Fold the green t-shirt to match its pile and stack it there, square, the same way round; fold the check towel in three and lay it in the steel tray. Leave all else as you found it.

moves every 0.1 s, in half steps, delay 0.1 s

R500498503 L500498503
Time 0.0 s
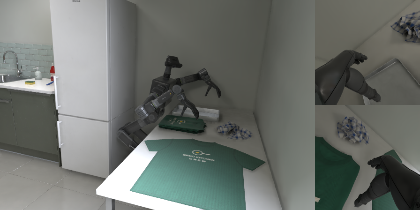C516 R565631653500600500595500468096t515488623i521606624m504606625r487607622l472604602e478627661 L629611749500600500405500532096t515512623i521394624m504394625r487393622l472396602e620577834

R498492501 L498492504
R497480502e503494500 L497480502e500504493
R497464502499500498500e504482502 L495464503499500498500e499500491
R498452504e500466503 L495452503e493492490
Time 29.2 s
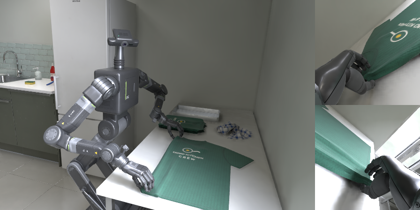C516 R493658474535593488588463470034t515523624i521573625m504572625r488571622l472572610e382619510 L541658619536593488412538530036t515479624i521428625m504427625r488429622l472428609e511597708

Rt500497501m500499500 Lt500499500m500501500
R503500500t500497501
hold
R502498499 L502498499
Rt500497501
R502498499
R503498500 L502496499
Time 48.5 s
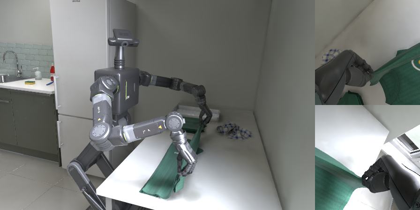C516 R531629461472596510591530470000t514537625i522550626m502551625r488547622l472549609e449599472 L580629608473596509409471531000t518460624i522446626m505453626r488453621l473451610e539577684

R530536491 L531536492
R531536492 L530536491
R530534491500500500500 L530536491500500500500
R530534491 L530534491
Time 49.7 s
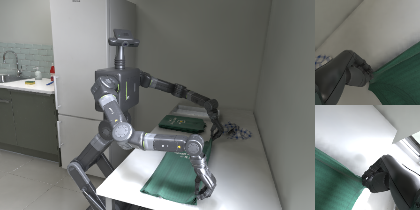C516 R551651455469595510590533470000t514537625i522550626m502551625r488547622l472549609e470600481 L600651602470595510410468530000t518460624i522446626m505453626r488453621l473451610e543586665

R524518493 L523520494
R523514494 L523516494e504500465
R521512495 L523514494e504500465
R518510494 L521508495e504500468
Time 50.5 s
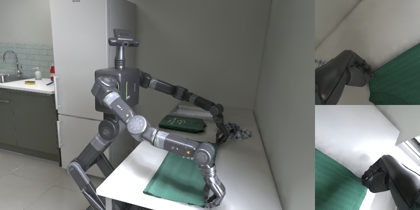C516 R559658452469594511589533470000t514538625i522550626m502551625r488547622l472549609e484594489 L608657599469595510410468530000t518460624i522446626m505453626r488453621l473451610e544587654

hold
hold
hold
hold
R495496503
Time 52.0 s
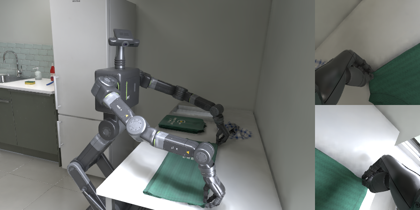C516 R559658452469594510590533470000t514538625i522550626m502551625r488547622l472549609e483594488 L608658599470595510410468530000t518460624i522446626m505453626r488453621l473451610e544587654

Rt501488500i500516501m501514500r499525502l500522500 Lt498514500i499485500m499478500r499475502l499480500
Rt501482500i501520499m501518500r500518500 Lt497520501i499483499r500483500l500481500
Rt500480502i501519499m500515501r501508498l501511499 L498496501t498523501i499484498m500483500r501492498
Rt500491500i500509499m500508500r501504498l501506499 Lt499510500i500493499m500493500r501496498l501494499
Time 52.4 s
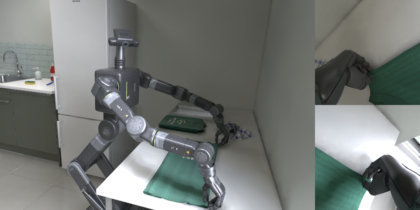C516 R559658452469594510590533470018t515531624i521564626m504564625r487568623l471568610e483594488 L608658599470595510410468530018t516469624i521435626m504435625r487432623l471432610e544587654

Rt500498500i500502500m500502500
Lt500499500
Li500501500
hold
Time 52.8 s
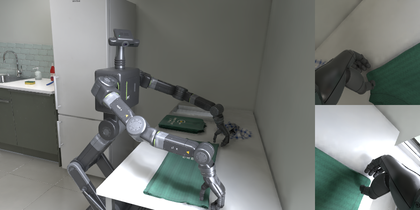C516 R559658452469594510590533470035t515522624i521572625m504572625r488572621l472574609e483594488 L608657599470595510410468530035t515478624i521428625m504428625r488428621l472426609e544587654

hold
R500496503 L498496501
R500494503
L498494501
R497494502
R497492502 L500492503
R498490501499500498500 L500490503499500498500
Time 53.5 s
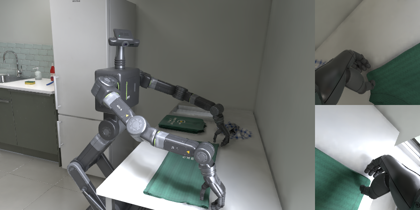C516 R559657452469594510590533470035t515522624i521572625m504572625r488572621l472574609e483594488 L608657599470595510410468530035t515478624i521428625m504428625r488428621l472426609e544587654

R498486501499500496500 L498486501497500495500
R498482501498500494500 L498482501497500492500
R498476501497500492500 L500478500497500492500
R500472503496498491500 L498474501497498492500
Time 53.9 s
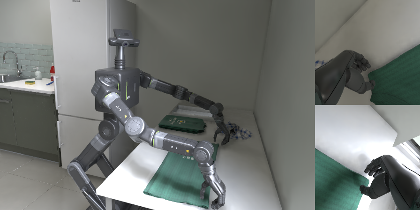C516 R559655452471595510590530470035t515522624i521572625m504572625r488572621l472574609e481595487 L609655599472596509409471531035t515478624i521428625m504428625r488428621l472426609e544587656

R496470505496494488500 L494472502497496490500
R494466512498490487500 L486466500496496488500
R490462514498490487500 L480462500495496486500
R488458518498490487500 L476458497495494486500
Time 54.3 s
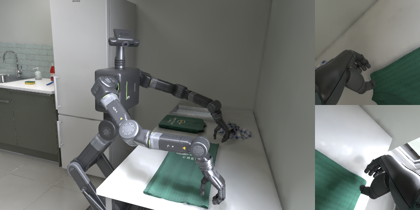C516 R559650452478597506593523472035t515522624i521572625m504572625r488572621l472574609e474599483 L608650598478597507407477529035t515478624i521428625m504428625r488428621l472426609e544585662

R487456519496490488500 L473458497496494488500
R490468517497492492500 L479468498497496492500
R496484508499496496500 L490484500
R500496503 Le501492502
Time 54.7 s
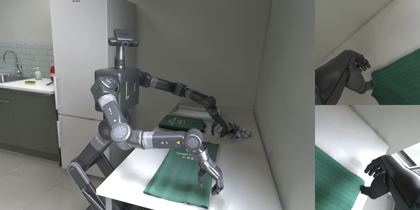C516 R557643455485599503596515478035t515522624i521572625m504572625r488572621l472574609e467601480 L604642598487599504405486527035t515478624i521428625m504428625r488428621l472426609e543583668

hold
L498498501
hold
hold
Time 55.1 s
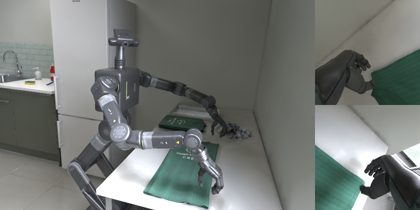C516 R558643456486599503597514478035t515522624i521572625m504572625r488572621l472574609e467601480 L604642597486599503405486527035t515478624i521428625m504428625r488428621l472426609e543582669

hold
hold
hold
R501494512500494500500 L487496495500498497500
R502492520499490498500 L476494487500496497500
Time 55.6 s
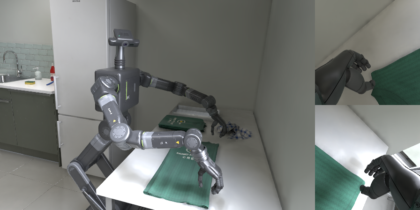C516 R558643456486599503597514478035t515522624i521572625m504572625r488572621l472574609e467601480 L604642597486599503405486527035t515478624i521428625m504428625r488428621l472426609e543582669

R507492530500484497500 L464492481499494498500
R506494533500482497500 L462492478499494498500
R507492537500480497500 L459492473499492498500
R506492540500478497500 L456494473500492497500
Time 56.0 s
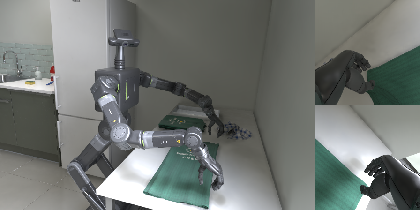C516 R559641461487599501599513489035t515522624i521572625m504572625r488572621l472574609e467602481 L597641593488599502403488523035t515478624i521428625m504428625r488428621l472426609e543583669

R507492544500476497500 L452494470500492497500
R509492547500474497500 L448494468500492497500
R509494550500474497500 L446494465499490498500
R510494552500472497500 L443496465499490498500
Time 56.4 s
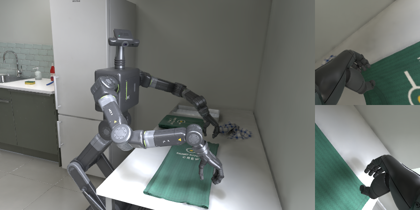C516 R561641469489599500599511506035t515522624i521572625m504572625r488572621l472574609e468603482 L588640587490599502402490517035t515478624i521428625m504428625r488428621l472426609e543584667

R510494552500470497500 L442496463500488497500e505504469
R511494553502470496500 L440496461500488497500
R511496556502470496500 L439494460499488496500
R510496559502468496500 L435496460499488498500
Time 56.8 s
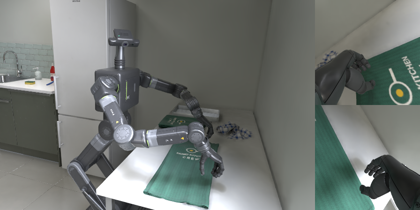C516 R564640479491600498596509526035t515522624i521572625m504572625r488572621l472574609e470603484 L577640579492600501401492509035t515478624i521428625m504428625r488428621l472426609e544585661

R510496559499468496500 L435496460500488497500
R511496561499466496500 L435498460500488497500
R513498562500466497500 L434500459499488496500
R514498561503468498500 L434500459499488496500e495512442
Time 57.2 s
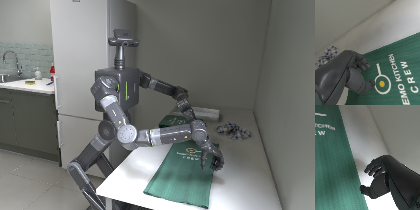C516 R566640491495600497588506547035t515522624i521572625m504572625r488572621l472574609e473604486 L564640571494600500400494501035t515478624i521428625m504428625r488428621l472426609e544589652

R515500566503468498500 L430500454500488497500
R514502568500468497500 L427504454500486497500
R515508573502466499500 L425510453500486497500
R517510572503466498500 L423512451500486497500e479522422
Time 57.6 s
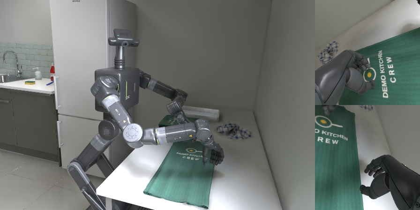C516 R569641503497600497576505565035t515522624i521572625m504572625r488572621l472574609e478604491 L551640562497600499400497492035t515478624i521428625m504428625r488428621l472426609e542592640

R518512570503468498500 L426514452500486497500e479510422
R515514566502470499500 L430518457500486497500e475512427
R513516562502470499500 L438520461500488497500
R511518556502472499500 L444522466500488500500
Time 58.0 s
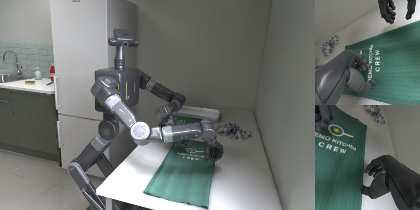C516 R573643515498600498562503579035t515522624i521572625m504572625r488572621l472574609e485604498 L538643554499600500401499483035t515478624i521428625m504428625r488428621l472426609e537595625

R509520547500474497500 L453522472499488498500
R509522540500474497500 L460524479500490497500
R506522533502474499500 L472524485500492497500
R503522525502478499500 L481526491500492500500
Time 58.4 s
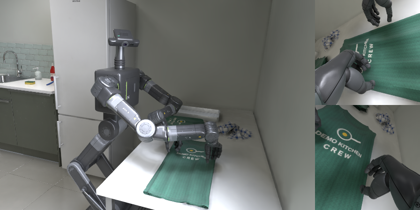C516 R575648525500600499544501590035t515522624i521572625m504572625r488572621l472574609e491603504 L528649547500600500403500475035t515478624i521428625m504428625r488428621l472426609e531600615

R500528517502486499500 L488530497
R499536513 L492538499500498500500
R499542508500498500500 L496538501
R499540506 L498534501e493508500
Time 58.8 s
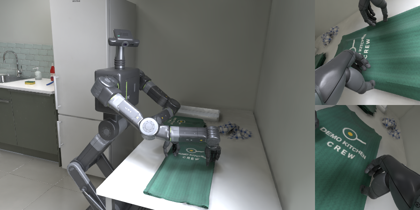C516 R576655528500600500536500593035t515522624i521572625m504572625r488572621l472574609e494602509 L526656546500600500404500472035t515478624i521428625m504428625r488428621l472426609e527604613

R498526504 L497522502
R500510503
hold
hold
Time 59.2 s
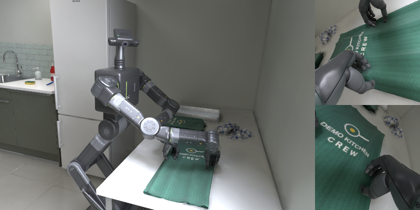C516 R576660529500600500535500593035t515522624i521572625m504572625r488572621l472574609e495603511 L525659546500600500404500472035t515478624i521428625m504428625r488428621l472426609e526605613

Lm500501500
hold
R498502501 L500502503t500500501
R497506502r500500501 L500506503
Li500500501
Rt500501501 L498506501
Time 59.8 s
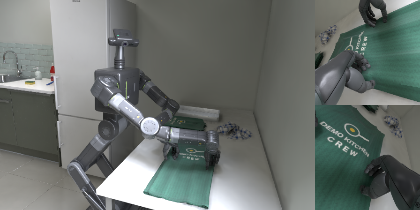C516 R576660529500600500536500593035t515522624i521571625m504572625r488572622l472574609e495602511 L525660546500600500404500472034t515478625i521429625m504429625r488428621l472426609e526605613

R498506501i500500501
hold
L500506503
Rt500507500i500495500m500496501r500494500l500495500 Lt500494500i500507500m500505500r500504500l500505500
Rt500508499i500493499m500495500l500494500 L502506503r500505500
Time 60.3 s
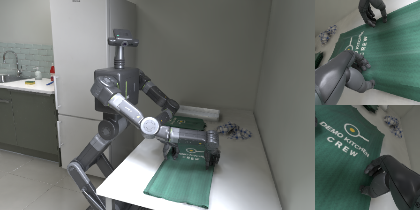C516 R576660529500600500536500593034t515522625i521571626m504571625r488572622l472574609e495602511 L525660546500600500404500472033t515477625i521429626m504429625r488428621l472427609e526605613

Ri500493499m500495500r500494499 Lt500494499i500508499m500505500l500505500
Rt500507500i500493500m500494500r500494499l500495500 L504506502t500493499i500508499m500505500r500505500l500505500
Rt500505500m500495500r500494500l500495500 L502506503i500507500m500505500r500505500l500505500
Rt500505500i500495500m500495500l500495500 L502506503i500506500m500505500r500505500l500505500
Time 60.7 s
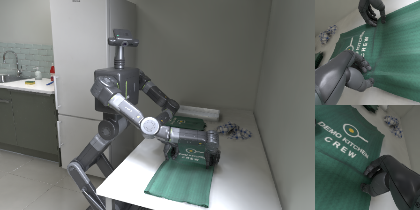C516 R576660529500600500536500593021t515528625i521563626m504565626r488563621l472567609e495602512 L526660546500600500404500472019t514471624i521438626m504436625r488434621l472433609e526605613

Rt500507499i500493499m500494499r500495500l500495500 L502506503t501496500i500507499m500505500r500505500l500505500
Ri500493500m500495500r500495500l500495500 L502506503i500508499m500505500r500505500l500505500
Ri500494500m500495500r500495500l501495500 L505506504t501496500m500505500r500505500l500505500
Rt500502499i500493499m500495500r500495500l501495500 Lt501495500i500506500m500505500r500505500l500505500
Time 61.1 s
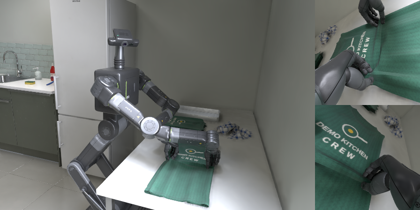C516 R576660529500600500535500593013t515531625i521559626m504560625r488558622l472561609e495602512 L526660546500600500404500472011t514469624i521443626m504441625r488440622l472439609e526605613

Ri500491499m500494500r500495500l500495500 Lt500495500i500507499m500505500r500505500l501505500
Rm500494500r500495500l500496500 L502506503t500494500i500507499m500505500r500505500l501505500
Ri500492498m500494499r500494500l500496500 L505506504t500493500i500506498m500505500r500505500l500505500
Rm500493499l500495500 Lt501498499m500505499r500505500l500505500
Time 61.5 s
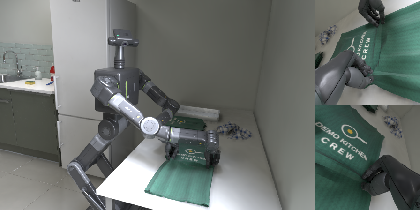C516 R576660529501600500535500594007t515531624i522553626m504554626r488551622l472555609e495602512 L527660546500600500404500472003t514466625i522449626m504447626r487447622l473446609e526605613

Rm500494499l500495500 Lm500506500r500505500l500504500
Rt501513497i498493497m500497498r500498499 Lt502482494i499507497m500503498r500504500
Rt503529490i497485494m501493496 Lt504467487i498513494m500506496
Rt505541480i497478489m501490493 Lt506455477i497520489m501509493
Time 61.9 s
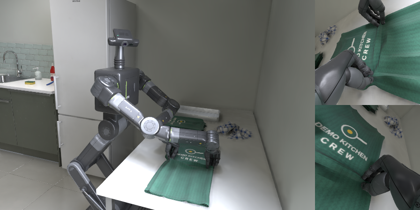C516 R576660529500600500535500594004t515531625i521550625m504551626r487548622l472549609e495602512 L528660546500600500404500472000t514467625i521454624m504451625r487452622l472451609e527605614

Rt505541480m501489494 Lt507455477
Rt505542479m502487494 Li497523488m501509495
Rt506542479i496477488
hold
Rt507542478m504487493
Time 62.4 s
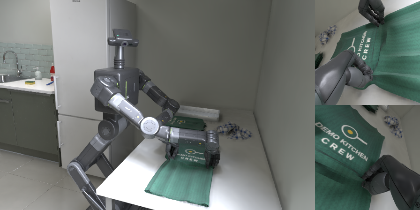C516 R576660529500600500535500594001t514533625i521549625m501550626r487547622l472549609e495602512 L527660546500600500404500472000t514463625i522451625m505450625r487452622l472451609e527605614

Rt507543478m504486493 Lm500511494
R498506501 L502502503
R498496501 L502494503
R498484501 L502482503
R498470501 L501468502
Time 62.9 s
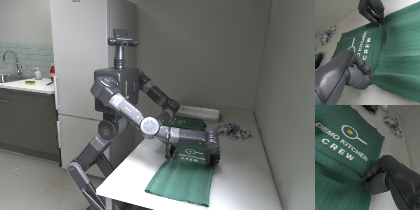C516 R576659529500600500535500594001t514533625i521549625m503550626r487547621l472549609e495602511 L527659546500600500404500472000t514463625i522450625m508450625r487452622l472451609e527605614

R498456501 L500456503
R498446501 L497448502500502500500e515476497
R498442501e500484480 L497444502e518468494
R500440503 L498442501e523450491
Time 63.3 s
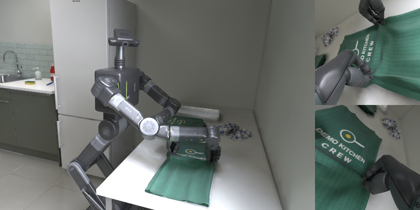C516 R576652529500600500536500593001t514534625i521549625m503550627r487547621l472549609e494602509 L528652546500600500404500472000t514463625i522450625m508450625r487453622l472451609e529602613

R500440503 L500440503500502500500e527438490
R498440504 L500438503e527430490
R498440504 L497440502500502500500e523432491
R500438503 L497440502e517436490
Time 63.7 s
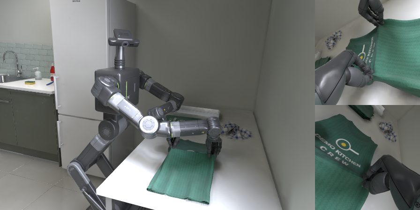C516 R576641529500600500536500593001t514534625i521549625m503550627r487547621l472549609e494599505 L528641546500600500404500474000t514463625i522450625m508450625r487453622l472451609e534591612

R498442501 L498444501500502500500e515442494
R498446501 L498446501e513446493
R500450503 L498452501e509452496
R498458504 L498458501e507458495
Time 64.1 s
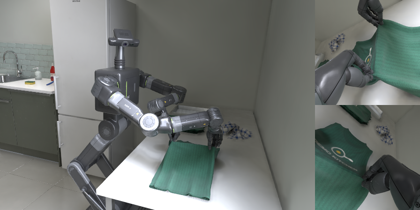C516 R576630529500600500536500593001t514534625i521549625m503550627r487547621l472549609e495595504 L528630546500600500403500475000t514463625i522450625m508450625r487453622l472451609e537579610

R500464503 L500466503500502500500e506468501
R498480504 L497480502e503484500
L498490504e501494502
Le501500502
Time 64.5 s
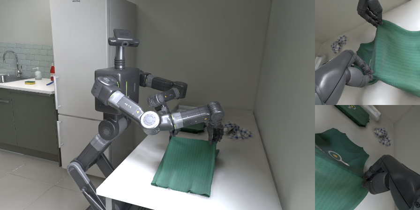C516 R576624529500600500536500593001t514534625i521549625m503550627r487547621l472549609e496592503 L528624546500600500403500475000t514463625i522450625m508450625r487453622l472451609e538572610

R498498501
hold
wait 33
R500496503 L498496501
R500488503 L498488501
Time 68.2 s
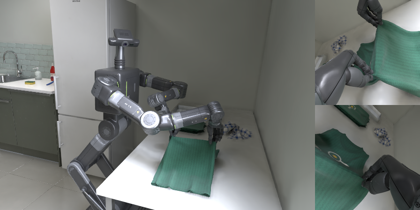C516 R576624529500600500536500593001t514534625i521550625m503550627r487547621l472549609e496592503 L527623546500600500403500476000t514462625i522450625m508450625r487453622l472451609e538572610

R498478504 L498478501499502498500e502480499
R498470504502500499500 L497470502500504497500e504474502
R498468501 L498468504500506497500e504470502
R498466501502500499500 L498466504502506499500e504462502
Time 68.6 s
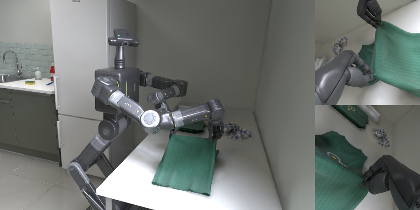C516 R576620529500600501535499593001t514534625i521550625m503550627r487547621l472549609e496591503 L527619546501600500403501477000t514462625i522450625m508450625r487453622l472451609e538569610

R498464501502502499500 L500464503500506497500e504446502
R497460502 L498462501500506497500e500438497
R497458502502502499500 L497460502500506497500e500436503
R498458501503502498500 L498458504500508497500e499448506
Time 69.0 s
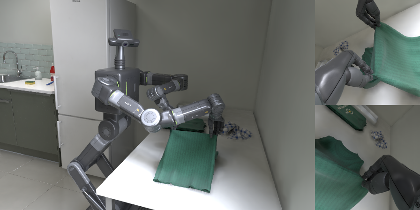C516 R576613529501600502536498593001t514534625i521550625m503550627r487547621l472549609e497589502 L527613546503600500402503481000t515462625i522450625m508450625r487453622l472451609e538560609

R498454501503502498500 L498452504500508497500e499458506
R497460502503502500500 L498458504500508497500
R500452503504502499500 L500452503500508497500e493448505
R501446502 L500448503499508496500e492442506
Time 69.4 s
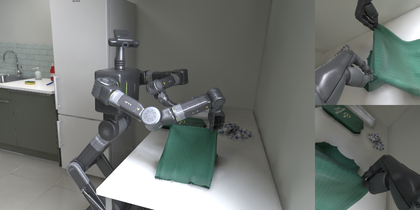C516 R576605529502600504538496593001t514534625i521550625m503550627r487547621l472549609e498587501 L527605546505600501401505487000t515462625i522450625m508450625r487453622l472451609e538552610

R497450502503504498500 L497450502501508494500e494450509
R496452501504504499500 L495454503501510494500e490452507
R497450500506504498500 L498450504501510494500e489444513
R498446501506504498500 L498446504501510494500e488444514
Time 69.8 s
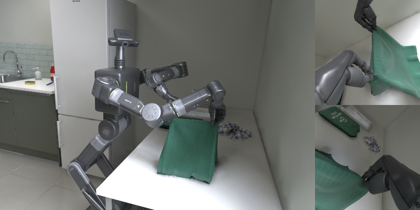C516 R576596529503600507539492592001t514534625i521550625m503550627r487547621l472549609e498582500 L527595546509600501401509493000t515462625i522450625m508450625r487453622l472451609e537541612

R498444501505506497500 L499444506501510494500e486446515
R497440500507506495500m503485492 L500440507500510493500e481438518
R498440497507506495500 L500440510499510491500e483444522
R497442495508506497500 L500440510499510491500e486454522
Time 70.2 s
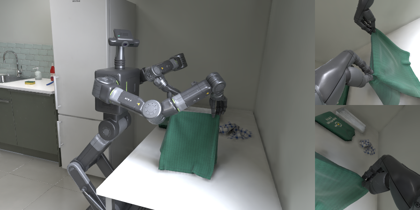C516 R576585528506599511542487590000t514534625i521550625m503550627r487547621l472549609e499578500 L528585547513599500401513500000t515462625i522450625m508450625r487453622l472451609e534529615

R497442495508508497500 L503444510499510491500e487458524
R497448495508510497500 L505448514499512491500e490462527
R497454495507510495500 L506454515500512493500e494470529
R497462495505512497500 L507464517500514493500
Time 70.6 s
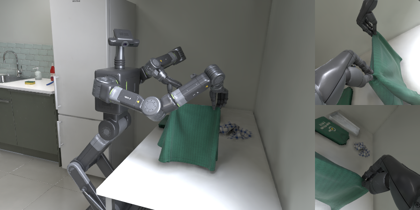C516 R575574527509598516547482586000t514535624i521550625m503550627r487547621l472549609e499574498 L529574548519598498402519507000t515462625i522450625m508449625r487453622l472451609e531520620

R497470492505514497500 L510470517501516494500
R499476491503516498500 L515476524499520496500
R499478488503520498500 L524476530499522496500
R498480487503524498500 L532480538498526497500
